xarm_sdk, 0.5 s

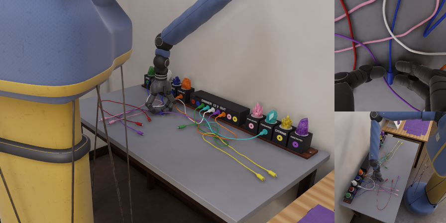R 663 -96 6, 1 0 -100, 75 -67 0, 19, tips 0 -21 158, 15 20 160, -15 20 160. Base. Camera -837 -649 723, 86 30 -41, 34 -94 2
arm.set_servo_cartesian([662.6, -96.5, 6.3, 179.8, -0.4, 48.3])
arm.set_gripper_position(104)
arm.move_thumb(0.0, -21.4, 158.3)
arm.move_index(15.2, 19.6, 159.9)
arm.move_middle(-15.2, 19.9, 159.8)
base.move(0.0, 0.0, 0.0)

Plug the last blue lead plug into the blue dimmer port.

arm.set_servo_cartesian([651.6, -108.1, 6.1, 179.9, -0.4, 48.2])
arm.set_gripper_position(99)
arm.move_thumb(0.0, -20.4, 158.3)
arm.move_index(15.2, 19.5, 159.8)
arm.move_middle(-15.2, 20.3, 160.0)
